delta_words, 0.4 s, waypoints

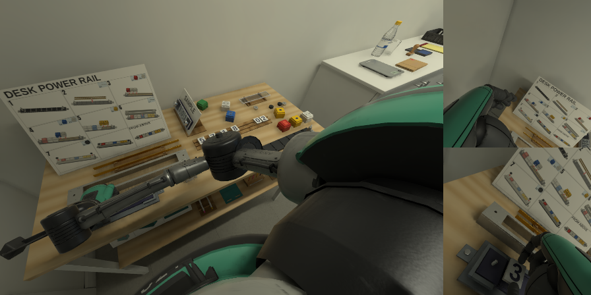R -342 514 170, -3 100 7, -47 -8 88, 19, tips 18 23 107, 17 69 109, 6 45 62, -10 43 56, -22 42 51. L -477 54 37, 42 57 70, 91 -25 -34, 96, tips 15 12 123, 21 -106 124, 4 -106 125, -13 -107 122, -28 -104 102. Base. Head -34 49. Camera 539, 2 78 63, 100 -2 0

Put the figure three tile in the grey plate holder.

R right 7 down 8 away 2 tipnear 1 tipleft 1 close 15t499505498i501493498m500500500r500500500l501500500 L right 0
